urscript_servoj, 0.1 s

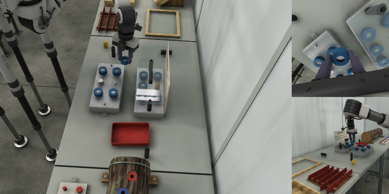R joints -76 108 89 123 69 77 -129, 627 64 132, -1 -11 -99, 99 -11 0, 41. Torso joints 629. Base. Camera 988 -749 968, -18 60 -78, 94 34 4
servoj([-1.3219, 1.8871, 1.5583, 2.1488, 1.2077, 1.3386, -2.2448])
rq_move(160)
set_torso([0.629])
set_base([0.000, 0.000, 0.0000])

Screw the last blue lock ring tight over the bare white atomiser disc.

servoj([-1.2939, 1.8990, 1.5720, 2.2755, 1.2336, 1.2748, -2.3871])
rq_move(173)
set_base([0.000, 0.000, -0.0001])
